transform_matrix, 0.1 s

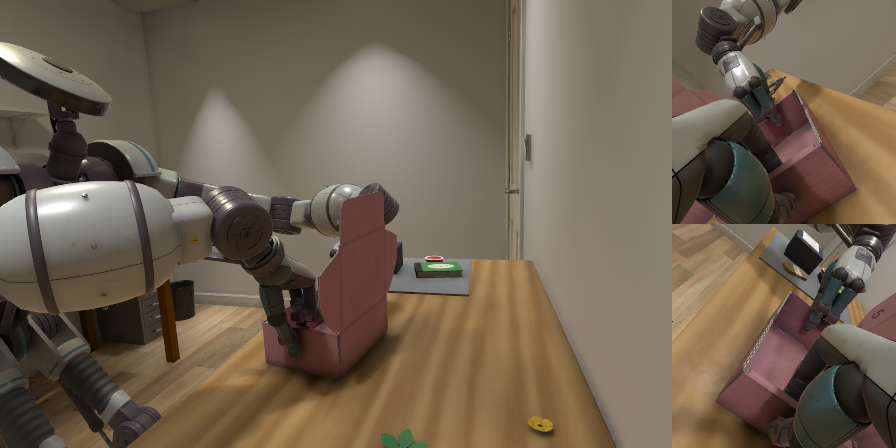R 748 -127 52, 12 -1 -99, 17 99 1, 0, tips 22 44 153, 25 69 153, 9 56 79. L 778 71 56, 6 -32 -95, 15 94 -31, 0, tips 22 -46 151, 24 -72 154, 9 -55 83. Base. Camera 1033 -727 351, -32 93 -16, 95 32 -6
right matrix: -0.978 0.169 0.119 0.748 0.169 0.986 -0.010 -0.127 -0.119 0.011 -0.993 0.052; gripper: 0.000; thumb: 0.022 0.044 0.153; index: 0.025 0.069 0.153; middle: 0.009 0.056 0.079
left matrix: -0.986 0.153 0.064 0.778 0.125 0.940 -0.318 0.071 -0.109 -0.306 -0.946 0.056; gripper: 0.000; thumb: 0.022 -0.046 0.151; index: 0.024 -0.072 0.154; middle: 0.009 -0.055 0.083
base: 0.000 0.000 0.000

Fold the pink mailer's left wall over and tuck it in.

right matrix: -0.979 0.167 0.117 0.749 0.167 0.986 -0.009 -0.127 -0.117 0.011 -0.993 0.051; thumb: 0.023 0.057 0.149; index: 0.026 0.058 0.149; middle: 0.009 0.056 0.078
left matrix: -0.987 0.149 0.053 0.779 0.122 0.931 -0.345 0.071 -0.100 -0.335 -0.937 0.040; thumb: 0.024 -0.065 0.144; index: 0.028 -0.048 0.145; middle: 0.009 -0.055 0.082
